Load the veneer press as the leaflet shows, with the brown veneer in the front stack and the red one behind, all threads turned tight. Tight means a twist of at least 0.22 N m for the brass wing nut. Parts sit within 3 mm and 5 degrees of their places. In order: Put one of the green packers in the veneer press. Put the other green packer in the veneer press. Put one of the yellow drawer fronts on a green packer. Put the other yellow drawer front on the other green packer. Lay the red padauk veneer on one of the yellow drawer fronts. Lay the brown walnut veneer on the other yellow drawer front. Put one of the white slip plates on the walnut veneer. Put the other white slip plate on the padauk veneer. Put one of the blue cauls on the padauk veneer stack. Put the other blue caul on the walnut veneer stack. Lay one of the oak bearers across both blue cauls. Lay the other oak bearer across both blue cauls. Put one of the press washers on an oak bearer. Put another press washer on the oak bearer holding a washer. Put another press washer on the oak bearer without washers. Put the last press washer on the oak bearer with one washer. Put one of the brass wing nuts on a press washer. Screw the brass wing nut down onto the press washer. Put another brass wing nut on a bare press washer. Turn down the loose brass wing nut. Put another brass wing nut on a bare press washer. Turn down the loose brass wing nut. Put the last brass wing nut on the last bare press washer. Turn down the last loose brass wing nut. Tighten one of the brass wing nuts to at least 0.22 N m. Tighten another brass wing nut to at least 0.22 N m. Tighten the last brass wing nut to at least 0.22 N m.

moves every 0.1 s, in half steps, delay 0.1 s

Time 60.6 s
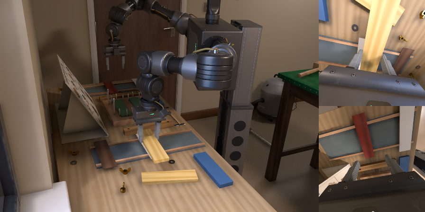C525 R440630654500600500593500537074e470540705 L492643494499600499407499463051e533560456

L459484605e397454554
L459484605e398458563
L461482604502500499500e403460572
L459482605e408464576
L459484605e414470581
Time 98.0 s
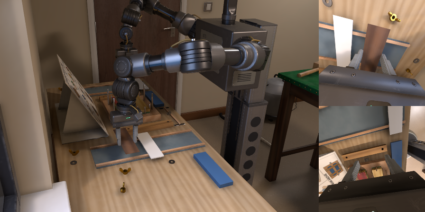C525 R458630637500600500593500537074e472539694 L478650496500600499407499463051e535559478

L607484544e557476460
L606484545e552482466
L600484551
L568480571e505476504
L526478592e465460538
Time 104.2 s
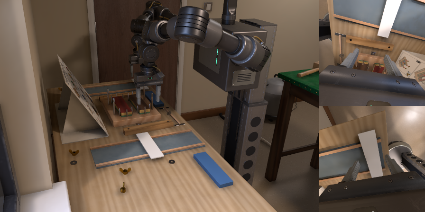C525 R470650684500600500593500537074e490560737 L490630543500600500407500463074e526541497

hold
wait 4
R500514500
R500528500
R499540503
R499544503
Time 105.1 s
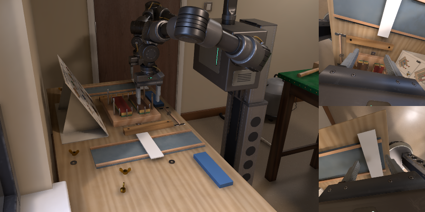C525 R470654684500600500593500537074e489562737 L490630543500600500407500463074e526540497

R500538500
R500526500e494522499
R502512499e499516503
hold
hold
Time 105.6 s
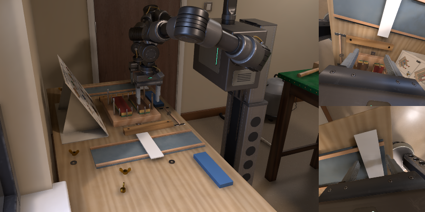C525 R470661685500600500593500537074e488566736 L490630543500600500407500463074e526541497

R500500500
R500500500500500500460
R500500500500500500460
R500500500500500500460
R500500500500500500460
R500498500500500500460
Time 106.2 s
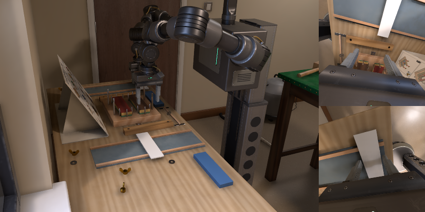C525 R470661685500600500593500537051e488566736 L490630543500600500407500463074e526540497

R500498500500500500490
R502496499500500500490
R501484497500500500490
R501468490
R502450468
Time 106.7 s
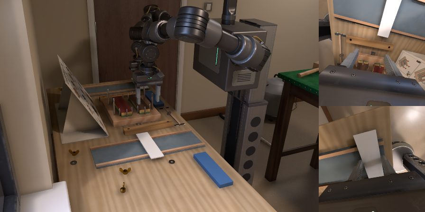C525 R470658684500600500593500537051e488565736 L490630543500600500407500463074e526541497

R504438441
R503438418
R505444405e452444419
R504450401e454444411
R504452401e462448408
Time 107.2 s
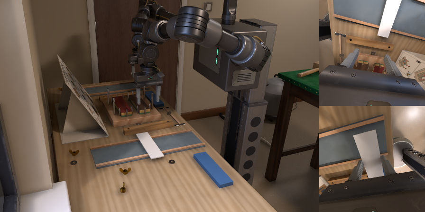C525 R471643663500600501593500537051e478552719 L490630543500600500407500463074e526540497

R506452400e468450407
R506454400e474454405
R504462396e477462402
R505472394e479472398
R505484391e481482394
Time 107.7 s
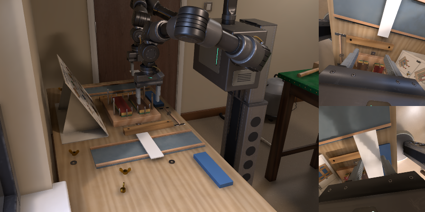C525 R472632636500600501593500537051e471541693 L490630543500600500407500463074e526540497

R505494391e485490392
R505500391e489496391
R506502393e494500395
R506504395e499504400
R505510405e503510409
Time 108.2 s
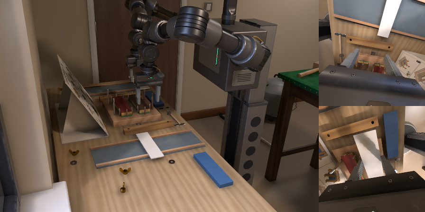C525 R474632608500600501593500537051e469540664 L490630543500600500407500463074e526540497

R504530427e499524426
R503550451e493536448
R500550477
R500538493
R500518500
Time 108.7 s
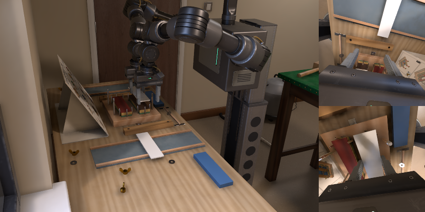C525 R474642596500600500593500537051e467547651 L490630543500600500407500463074e526541497

R501506502
hold
hold
R500510500
R501522502
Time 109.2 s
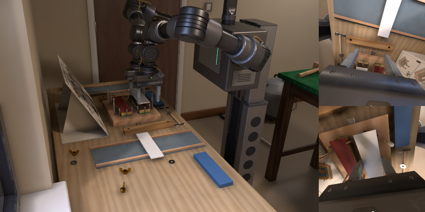C525 R475644596500600500593500537051e467548651 L490630543500600500407500463074e526541497

R501528502
R501528502
R500522500
R500516500
hold
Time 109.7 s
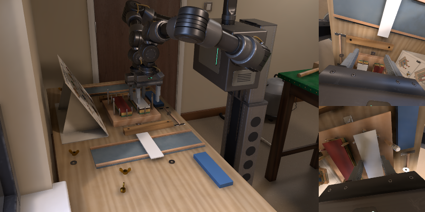C525 R475650596500600500593500537051e466553650 L490630543500600500407500463074e526541497

hold
R500500500
hold
R500500500500500500523
hold
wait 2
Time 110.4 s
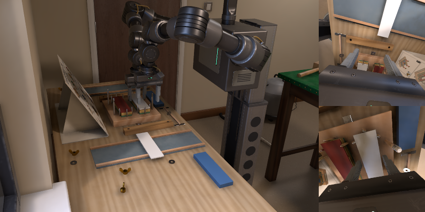C525 R474650596500600500593500537074e466553650 L490630543500600500407500463074e526541497

hold
hold
R501484502 L501504490
R501464502 L502512477
R501436509e512452519 L505520459
R501418521e515436535 L508528445
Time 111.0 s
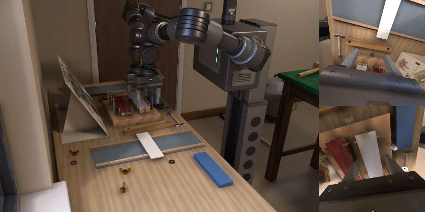C525 R474643597500600500593500537074e467548652 L490632538500600500407500463074e528542493

R503424547e512442561 L511532434500498500500
R504446575e507460580 L511536430
R504472598e503478597 L509538426
R504488608e503490607 L509538426
R504496613e506498612 L510536425
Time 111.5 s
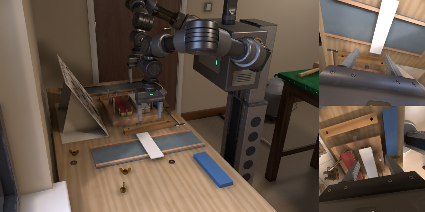C525 R475631620500600500593501537074e469539674 L493643517500600500407500462074e535549481

R506496609e514500609 L509534431
R507496602e518502602 L509530438
R505496588 L508524448
R503498566 L505518462
R503500543 L503514475
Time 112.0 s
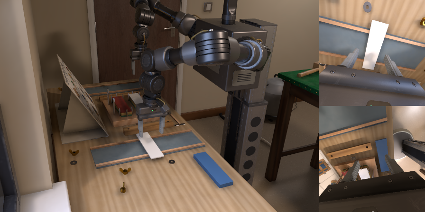C525 R477630641500600500593500537074e473540699 L495649505500600500407500462074e542555474

R501498521
hold
R500500500 L500500500
hold
hold
hold
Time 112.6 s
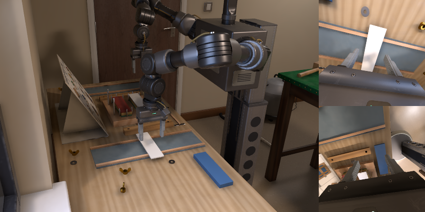C525 R477630644500600500593500537074e474540701 L495650503500600500407500462074e542555473

L500514500
L497528499
L497540499500502500500e485518507
L497544499
L500538500
